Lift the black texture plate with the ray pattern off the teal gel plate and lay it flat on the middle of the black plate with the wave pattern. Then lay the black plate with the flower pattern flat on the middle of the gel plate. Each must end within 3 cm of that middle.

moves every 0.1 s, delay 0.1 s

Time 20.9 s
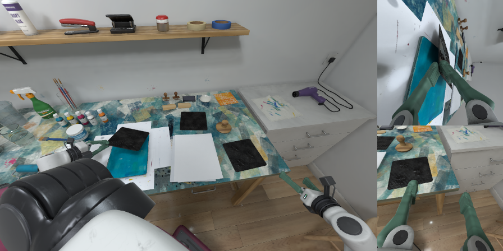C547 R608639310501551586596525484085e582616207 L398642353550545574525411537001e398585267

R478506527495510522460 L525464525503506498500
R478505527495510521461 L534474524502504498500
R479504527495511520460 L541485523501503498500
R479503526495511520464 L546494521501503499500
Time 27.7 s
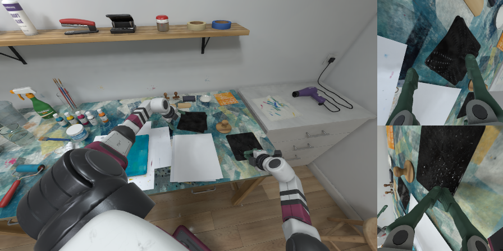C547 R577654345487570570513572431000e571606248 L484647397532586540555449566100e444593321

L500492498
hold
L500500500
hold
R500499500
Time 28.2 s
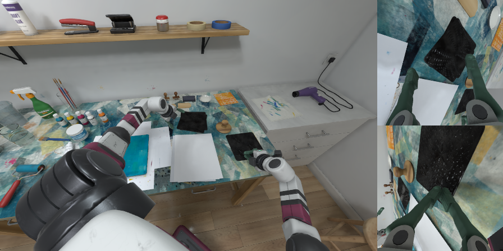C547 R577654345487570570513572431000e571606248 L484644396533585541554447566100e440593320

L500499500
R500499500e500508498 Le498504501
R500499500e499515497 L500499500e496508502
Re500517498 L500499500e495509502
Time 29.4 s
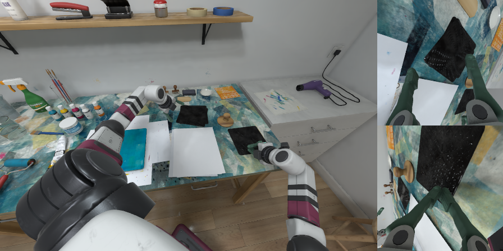C547 R577640345487570570513572431000e571606247 L484629396533585541554447566100e436587322

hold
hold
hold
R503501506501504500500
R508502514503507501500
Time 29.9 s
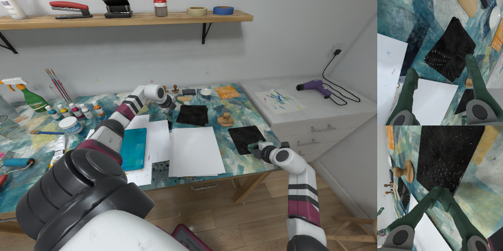C547 R577639345487570570513572431000e571606247 L484628396533585541554447566100e436587322

R512503522504511501500
R515505527504514500500
R513508524504512500500
R509511517503509500500
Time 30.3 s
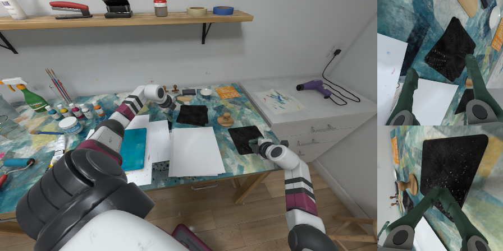C547 R581641354497566575502575434000e572601253 L484629396533585541554447566100e436587322

R505512509
R502510501501502499500
R502506494
R502506487
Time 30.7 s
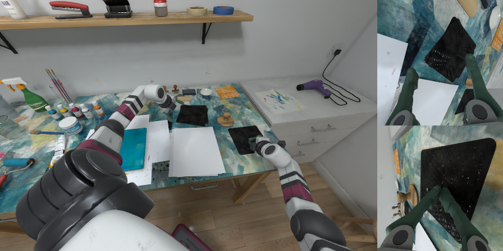C547 R584645359504564577497577437000e573595258 L484629396533585541554447566100e436587322

R503506480
R505506474
R505506472
R505505471
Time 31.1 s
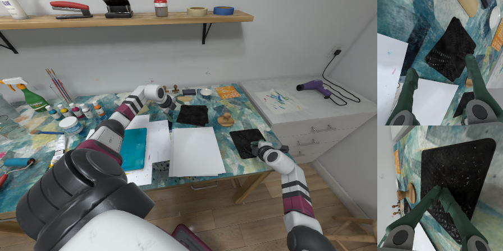C547 R585645351504563578497578437000e572604250 L484629396534585541554447566100e436587322

R505506472
R504506472
R504506472
R505506472498500501500
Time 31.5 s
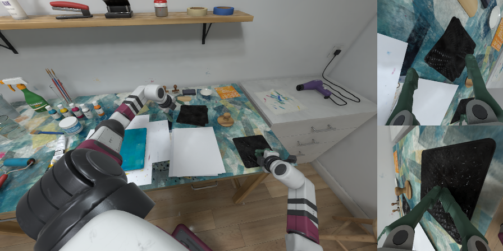C547 R587645340504563578497578437000e570612239 L484629396534585541554447566100e436587322

R505506472
R505506473
R504506478
R503506484
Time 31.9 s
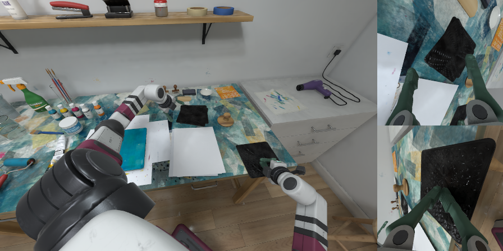C547 R589645328504563577496578437000e569617229 L484629396534585541553447566100e436587322

R502506490
hold
hold
hold
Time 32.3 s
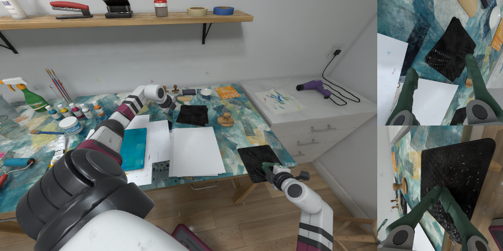C547 R590645324504563577496578437000e569618225 L484629396534585541553447566100e436587322

R501499499500498500500
R501494497502495500510
R504491490505491500508
R508493480508487501512
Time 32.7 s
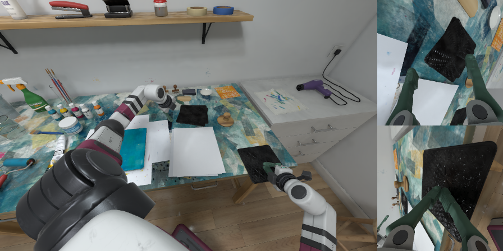C547 R590643323500561579500579439000e569618224 L484629396533585541554447566100e436587322

R510497474510485502500
R512501471511485502519
R513502470511486502500
R512503471511486502522
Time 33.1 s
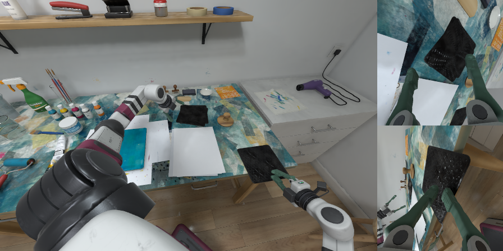C547 R594642312480549585509587452014e576618214 L484628396534585541554447566100e436587322

R509508477512489503500
R507513484513492504514
R503515492511496503500
R501513499508499502500
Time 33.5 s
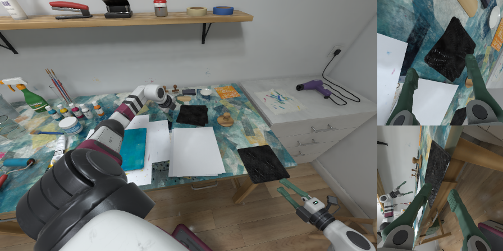C547 R599646303465532588511595470039e580617210 L484628396533585541554447566100e436587322

R499507501
R499502500
R500500500500501500500
R500500500
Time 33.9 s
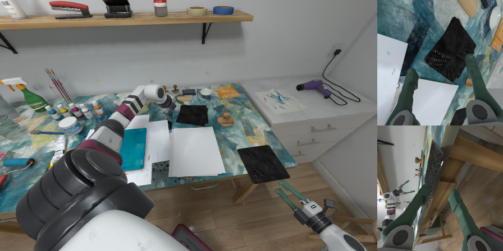C547 R599649303464527589510596475040e579617212 L484629396533585541554447566100e436587322

hold
hold
R499500503
R497499507
R495498511
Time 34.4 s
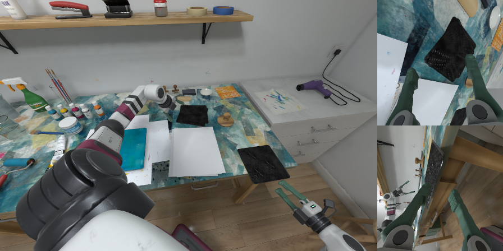C547 R598649303465527590509596475040e579617212 L484629396533585541554447566100e436587322

R494498514
R494498516501499500500
R494498515501499500485
R496498512
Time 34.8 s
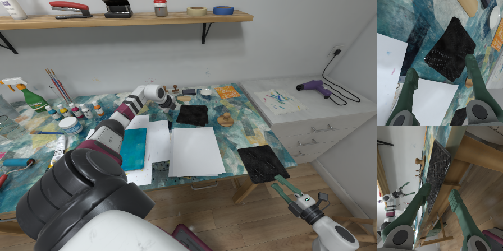C547 R596648309464526590509596475040e578617217 L484629396533585541554447566100e436587322

R497499508
R498499504
hold
R500500500
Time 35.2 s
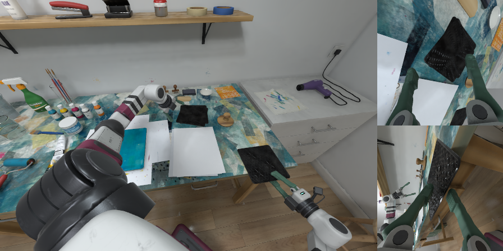C547 R594648313464526590510597476026e578617220 L484629396533585541554447566100e436587322

R500500500500500500475
hold
hold
hold
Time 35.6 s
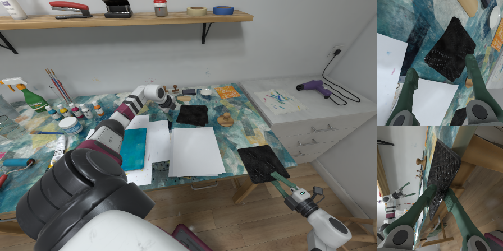C547 R594647313464526590510597476013e578617220 L484629396533585541554447566100e436587322

hold
hold
hold
hold
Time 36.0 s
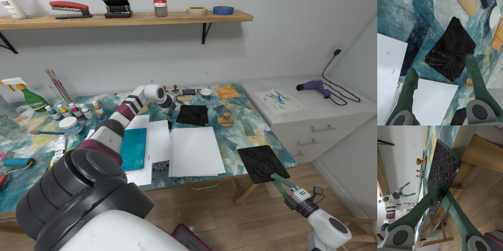C547 R594647313464526590510597476001e578617220 L484629396533585541554447566100e436587322

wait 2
R500498500 L500498500
R500491500e500491499 L500491500e500491500
R500483500e500482500 L500482500e500483500
R500477499e500479499 L500477499e499478500
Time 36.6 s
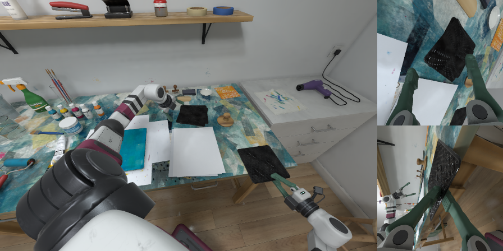C547 R594647313464526590509597476001e578617219 L484628396533585541553447566100e436586322

R500475499e500480498 L500475499e499478500
R500477500e500480499 L500477500e499479500
R500482500e500480501 L500482500e500481500
R500488500e499481503 L500489500e501485498
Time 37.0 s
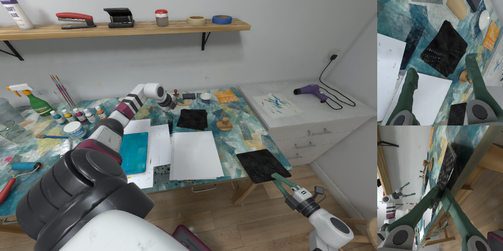C547 R594646313464526590510596475001e578617219 L484627396533585541554447566100e436586322

hold
hold
hold
hold
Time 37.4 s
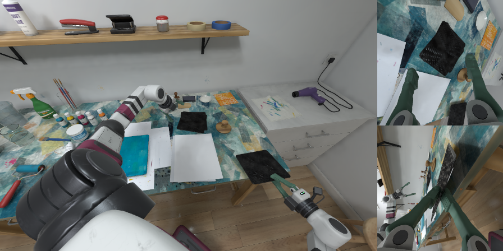C547 R594648313464526590510597476001e578617220 L484629396533585541554447566100e436587322

hold
R500492500502500501500 L511501493501505497496
R500482500504500501500 L522503485503510493488
R497473502507501502500 L533505476505515489500
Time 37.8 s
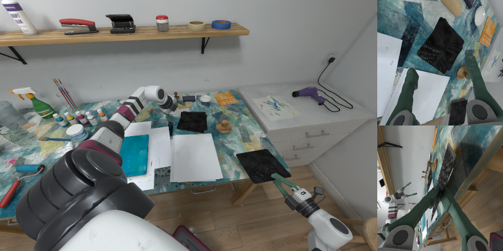C547 R594645313464524590509597477001e578617219 L487629394538583540555444562100e436588321

R492468506509501503500 L542505468506519486479
R480470515511500504500 L543503463507520484500
R470476522512500505500 L542502461507519482482
R470483522510500504500 L540501459507516481500
